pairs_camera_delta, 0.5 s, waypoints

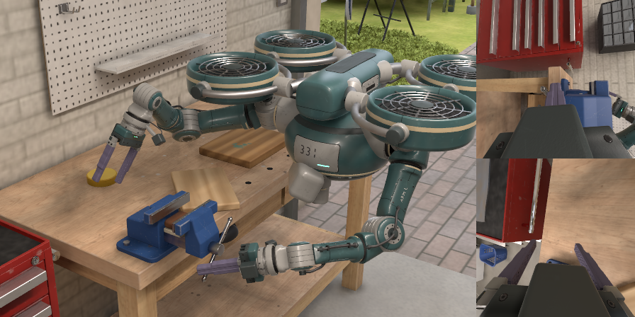R -327 48 1722, -45 88 16, 45 8 89, 80. L -81 255 1563, -96 17 24, -24 -91 -34, 0. Camera 891, 0 -91 -41

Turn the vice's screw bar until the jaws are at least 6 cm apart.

R: position x=+1 y=+0 z=+0 rotation rx=+0.0 ry=+0.0 rz=-0.1 | L: position x=+65 y=-30 z=+83 rotation rx=+2.9 ry=+14.7 rz=+3.6 grip=+1
